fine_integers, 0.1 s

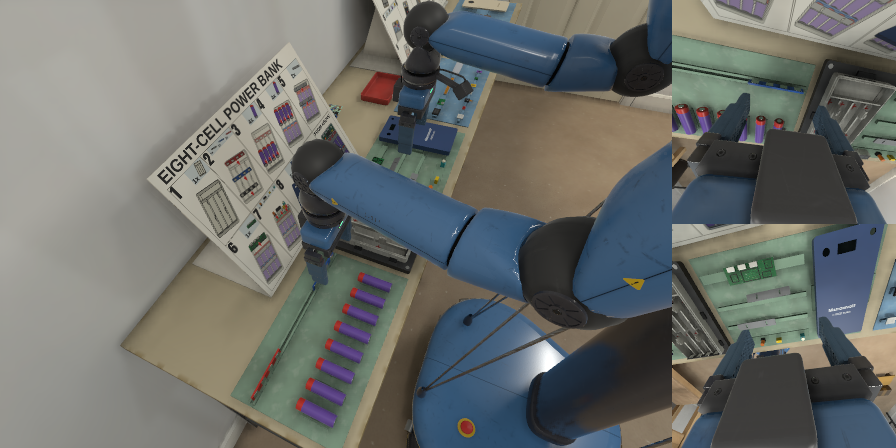R 420 -217 104, 0 0 -100, 0 -100 0, 94. L 466 107 54, 0 -1 -100, 0 -100 1, 92. Base. Camera 270 422 626, 30 -53 -79, -91 -42 -7
42017,-21658,10367,31415,-1,-4,9400,46580,10739,5419,31365,-8,-66,9185,0,0,0

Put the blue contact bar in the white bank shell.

41995,-21670,10371,31415,-1,-2,9400,47916,11955,4888,31416,0,-5,9185,6,5,0
